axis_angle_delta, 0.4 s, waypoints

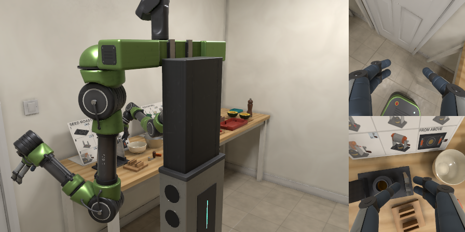R 741 -389 949, 37 -11 -92, -6 -99 10, 25, tips 0 -22 146, 12 21 146, -12 21 146. L 492 322 1051, 56 13 -82, 39 -91 12, 66, tips 0 42 145, 12 -41 147, -12 -41 146. Base. Camera -647 771 1560, 61 -76 -24, -78 -62 0

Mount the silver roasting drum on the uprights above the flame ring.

right position: -0.4 -1.3 7.0; rotation: 0.23 -0.20 -0.95 10.9; gripper: 6.8; thumb: 0.0 -2.5 0.0; index: 0.0 2.5 0.0; middle: 0.0 2.5 0.0
left position: 0.0 0.0 0.0; gripper: 6.6; thumb: 0.0 0.0 0.0; index: 0.0 0.0 0.0; middle: 0.0 0.0 0.0
